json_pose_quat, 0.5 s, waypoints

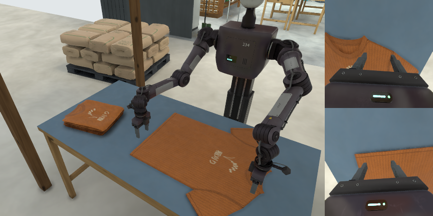R 627 -322 104, 0 0 -100, -100 0 0, 70. L 625 321 105, 0 0 -100, 100 0 0, 70. Base. Camera 1375 351 962, -67 -48 -57, -57 82 -1
{"right": {"position": [0.627, -0.322, 0.104], "rotation": [0.000, 0.706, -0.708, -0.002], "gripper": 0.070}, "left": {"position": [0.625, 0.321, 0.105], "rotation": [0.000, -0.707, -0.707, 0.000], "gripper": 0.070}, "base": [0.000, 0.000, 0.000]}

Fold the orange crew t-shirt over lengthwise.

{"right": {"position": [0.618, -0.320, 0.046], "rotation": [0.000, 0.707, -0.708, 0.004]}, "left": {"position": [0.619, 0.314, 0.046]}}
